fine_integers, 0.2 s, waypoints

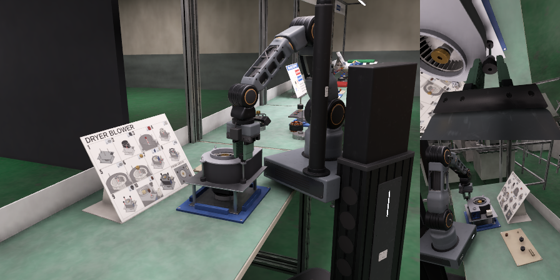R 37 398 193, 0 1 -100, -96 -27 0, 27. Base. Camera -864 1072 550, 82 -50 -26, -53 -85 -3
3724,39828,19338,-24979,18975,48,2677,0,0,0

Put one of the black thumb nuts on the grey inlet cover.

3737,39876,19241,-25129,18917,85,3777,7,3,0
